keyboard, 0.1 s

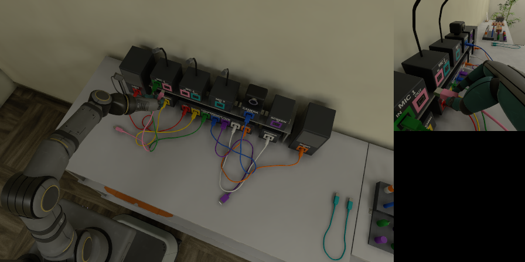R -138 823 508, 27 70 66, 92 1 -38, 3, tips 15 28 104, 13 49 106, 5 38 52. Base. Camera 1000, -1 91 42, 100 1 0

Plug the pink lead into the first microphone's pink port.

> f1 w1 x3
